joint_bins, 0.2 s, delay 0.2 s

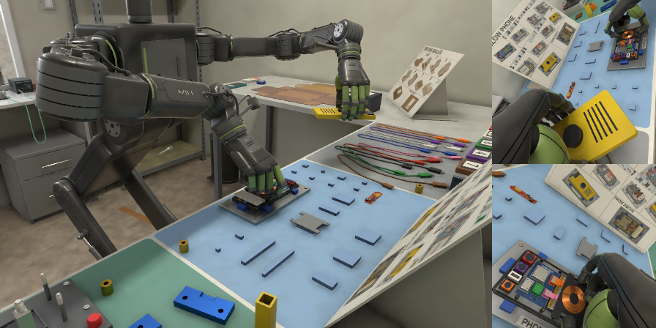R joints 92 38 -106 122 45 -78 106, 461 -105 24, 2 10 -100, 98 -19 0, 30, tips 16 16 107, 16 78 108, 6 44 74, -10 40 65, -21 39 59. L joints 88 56 -77 90 106 -68 -26, 525 230 145, -2 -1 -100, -53 85 0, 67, tips 15 -7 124, 21 -90 125, 4 -90 125, -12 -90 121, -27 -85 109. Torso joints 328. Base. Camera 784 -699 388, -48 78 -40, 85 52 1

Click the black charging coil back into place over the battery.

130 128 130 129 131 126 127 80 128 128 128 128 128 128 128 128 128 128 128 128 128 128 128 128 128 128 128 128 128 128 139 128 128 128 128 128 128 128 128 128 128 128 128 128 128 128 128 128 128 128
